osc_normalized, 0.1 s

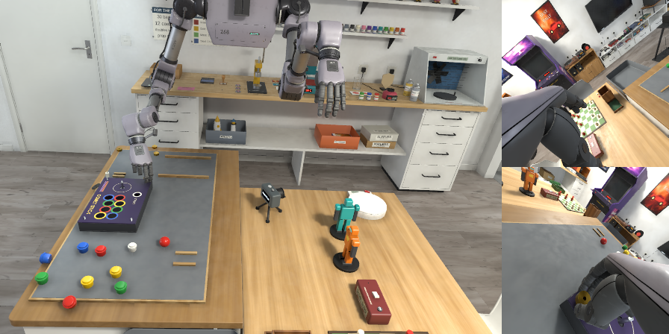R 389 -344 952, -1 1 -100, 90 43 -1, 18, tips 15 31 124, 22 63 126, 5 64 125, -12 42 56, -28 40 51. L 589 256 1362, 0 0 -100, -100 0 0, 96, tips 15 12 123, 26 -105 124, 5 -106 125, -16 -106 122, -40 -102 103. Base. Camera 1650 2 1723, -87 5 -48, 1 100 7

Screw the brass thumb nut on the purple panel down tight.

[0.002, 0.002, 0.006, 0.006, -0.011, -0.303, 0.94, 0.000, 0.000, 0.000, 0.000, 0.000, 0.000, 0.000, 0.000, 0.000, 0.000, 0.000, 0.000, 0.000, 0.000, 0.000, 0.000, 0.000, 0.000, 0.000, 0.000, 0.000, -1.00, 0.000, 0.000, 0.000, 0.000, 0.000, 0.000, 0.000, 0.000, 0.000, 0.000, 0.000, 0.000, 0.000, 0.000, 0.000, 0.000, 0.000, 0.000]
